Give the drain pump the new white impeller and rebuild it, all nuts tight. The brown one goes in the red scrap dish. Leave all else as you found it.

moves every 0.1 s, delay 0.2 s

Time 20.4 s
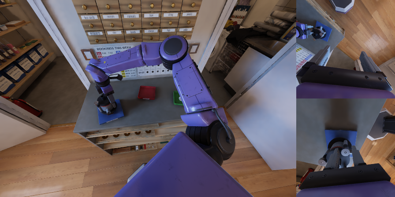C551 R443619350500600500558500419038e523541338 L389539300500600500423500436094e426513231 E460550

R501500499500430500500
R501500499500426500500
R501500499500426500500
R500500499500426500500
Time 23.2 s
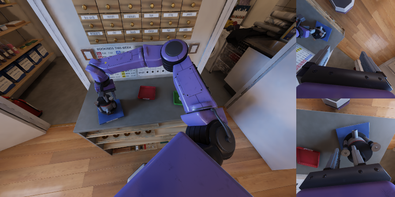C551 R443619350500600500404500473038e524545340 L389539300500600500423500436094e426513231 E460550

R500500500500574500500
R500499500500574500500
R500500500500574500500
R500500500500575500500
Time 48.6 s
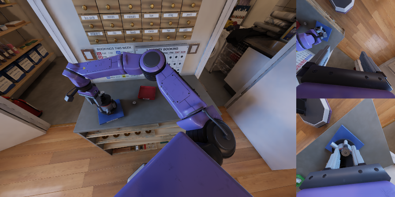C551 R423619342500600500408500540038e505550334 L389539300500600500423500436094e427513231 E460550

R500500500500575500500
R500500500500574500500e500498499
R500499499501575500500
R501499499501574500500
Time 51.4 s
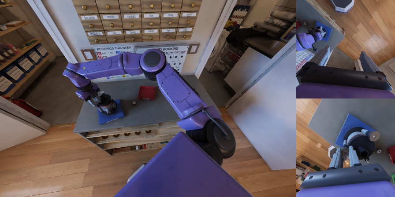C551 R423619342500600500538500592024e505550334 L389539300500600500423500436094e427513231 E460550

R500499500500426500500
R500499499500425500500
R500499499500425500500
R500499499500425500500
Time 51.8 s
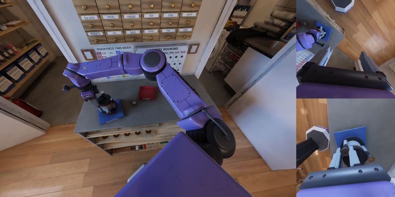C551 R423619342500600500452500588024e506550334 L389539300500600500423500436094e427513231 E460550

R500499499500425500500
R500499499500425500500
R500499499500426500500
R500499499500426500500
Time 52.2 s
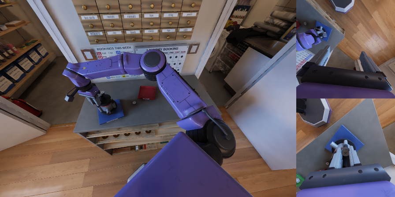C551 R423619342500600500401500517024e506551334 L389539300500600500423500436094e427513231 E460550

R500499499500430500500
R500499499500450500500
R500499499500474500500
hold
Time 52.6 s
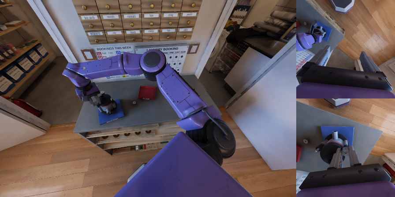C551 R423619342500600500423500436024e506551334 L389539300500600500423500436094e427513231 E460550

hold
hold
R500499499500525500514
R500499499500550500500e500498499
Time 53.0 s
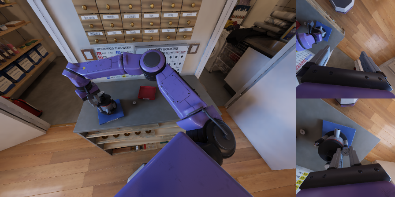C551 R423619342500600500433500426024e505551334 L389539300500600500423500436094e427513231 E460550

R500499499500570500500
R501500500500574500500
R501500500500574500500
R501500501500574500500
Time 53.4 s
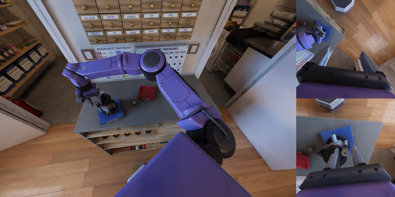C551 R423619342500600500403500474038e505550334 L389539300500600500423500436094e427513231 E460550

R500500500500574500500
R500500500500575500500
R500500500500575500500e500497498
R500500500500575500500
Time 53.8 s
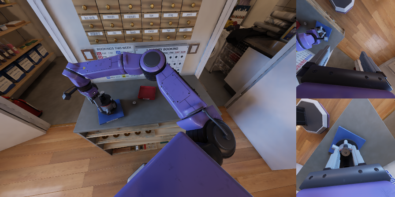C551 R423619342500600500419500559038e505551334 L389539300500600500423500436094e427513231 E460550

R500500500501574500500
R500500500500574500500
R500500500500574500500
R500500500500575500500
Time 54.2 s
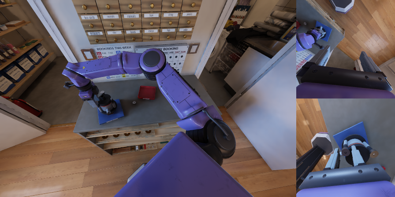C551 R423619342500600500496500600038e505550333 L389539300500600500423500436094e427513231 E460550

R500500500500575500500
R500500500500575500500
R500500500500574500500
R501500499500574500500
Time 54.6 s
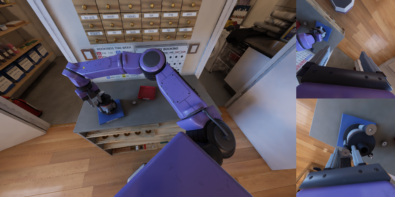C551 R423619342500600500576500565038e505550333 L389539300500600500423500436094e426513231 E460550

R501500499500574500500
R500499500500575500500
R500499500500575500500
R500500500500570499500
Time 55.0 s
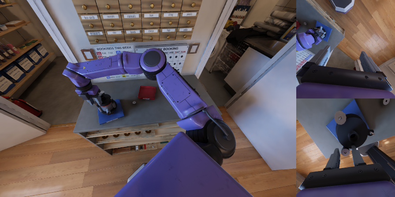C551 R423619342500600500598500482038e506550333 L389539300500600500423500436094e427513231 E460550

R500500500500549499500
R500500500500521500462
R500500500500483500500
R500500500500452500500
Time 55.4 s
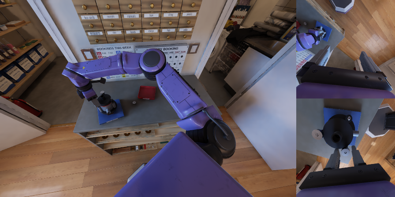C551 R423619342500600500560500420035e505550333 L389539300500600500423500436094e426513231 E460550

R500500500500433500500
R500500500500426500500e500497499
R500500500500426500500
R500500500500425500500
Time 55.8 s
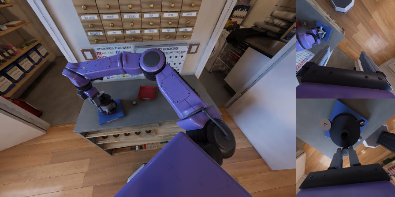C551 R423619342500600500592500462023e505550333 L389539300500600500423500436094e426513231 E460550

R500500500500425500500
R500500500500425500500
R500500500500426500500
R500500500500426500500
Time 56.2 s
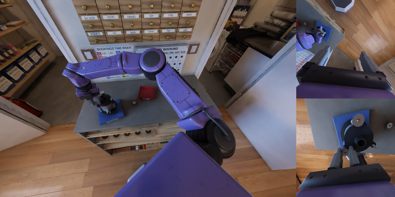C551 R423619342500600500587500549023e505549333 L389539300500600500423500436094e427513231 E460550

R500500500500426500500
R500500500500425500500
R500500500500425500500
R500500500500425500500
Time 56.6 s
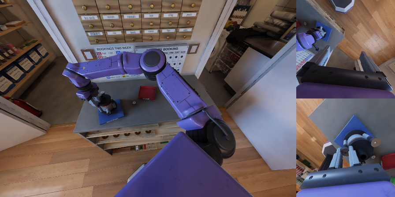C551 R423619342500600500517500599023e505550333 L389539300500600500423500436094e427513231 E460550

R500500499500426500500
R500500499500426500500
R500499499500426500500
R500498499500425500500
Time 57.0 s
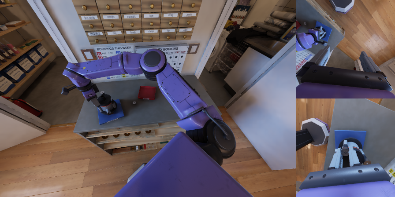C551 R423619342500600500434499575023e506550334 L389539300500600500423500436094e427513231 E460550

R500497500500425500500
R500497500500425500500
R500497500500426500500
R500497500500430500500
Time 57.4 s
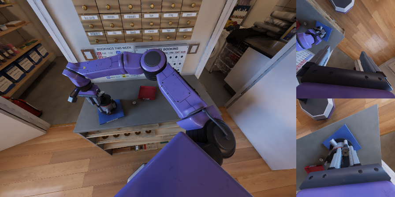C551 R423618342500600500400500495023e506550334 L389539300500600500423500436094e427513231 E460550

R500498500500450500500
hold
hold
hold
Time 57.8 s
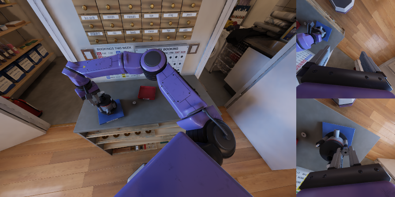C551 R423618342500600500431499428023e506550334 L389539300500600500423500436094e427513231 E460550

hold
R500495500500507500500
R500489500500513500500
R500481499500519500500
R502476501500522500500
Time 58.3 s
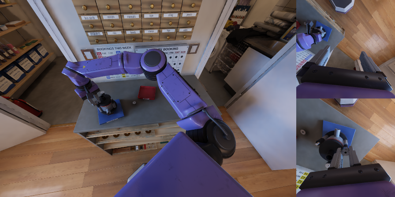C551 R423618342500600500431500427023e506550334 L389539300500600500423500436094e427513231 E460550

R511473510500534500500
R522474523500546499500
R535482536500556499500
R542491545500559500500e535491514
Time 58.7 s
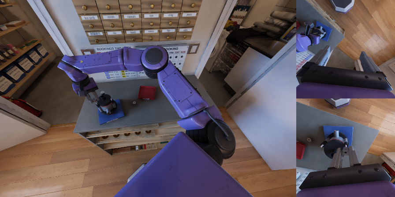C551 R424610343499600500414499448023e507547333 L389539300500600500423500436094e427513231 E460550

R546503548500560500500
R546511548500560500500
R545521546500560499500
R542529544500560499500
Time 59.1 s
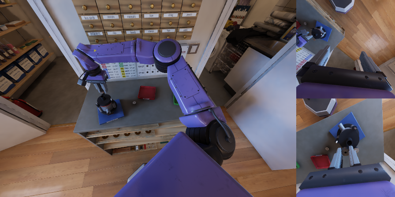C551 R437606356499600500401499515023e519543338 L389539300500600500423500436094e426513231 E460550

R538539540500560500500
R534546535500560500500
R528553529501559500500
R523558524500559500500
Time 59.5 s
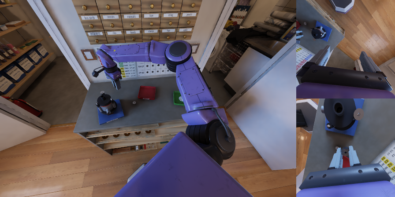C551 R452615372500600500436500577023e530547343 L389539300500600500423500436094e427513231 E460550

R517561518500560500500
R512562512500560500500
R507555507501560500500
R503547503501557500500
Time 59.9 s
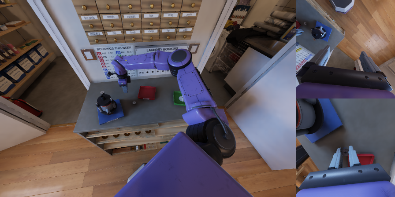C551 R461634381500600499502501600023e534557347 L389539300500600500423500436094e426513231 E460550

R501535501501540500500
R500525500
R500514500
R500506500500501500500
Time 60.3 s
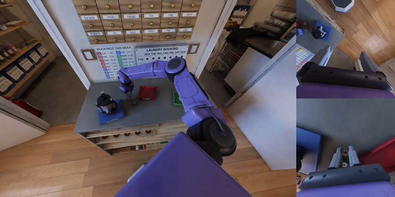C551 R463652383500600500564500577023e532566348 L389539300500600500423500436094e427513231 E460550

hold
hold
R500500499500500500515
hold
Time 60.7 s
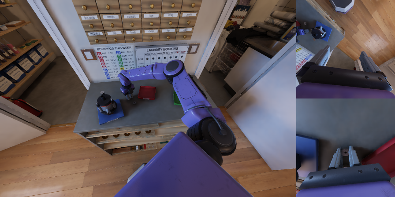C551 R463656383500600500568500574023e531568348 L389539300500600500423500436094e427513231 E460550

hold
hold
R500498500
R500494500
R500488500
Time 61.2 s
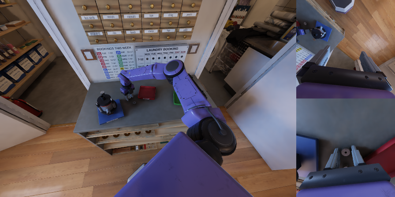C551 R463656383500600500568500574038e531568348 L389539300500600500423500436094e427513231 E460550

R500480500
R500472500500504500500
R499462499500523500500
R497454498500546500500
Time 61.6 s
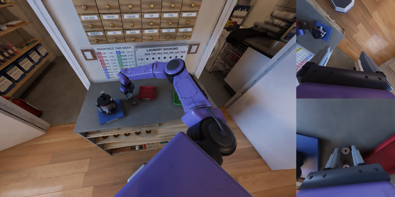C551 R463653383500600500568500574038e532566348 L389539300500600500423500436094e427513231 E460550

R493447496500563500500
R488443493500568500500
R481442489499569500500
R474445485499570500500
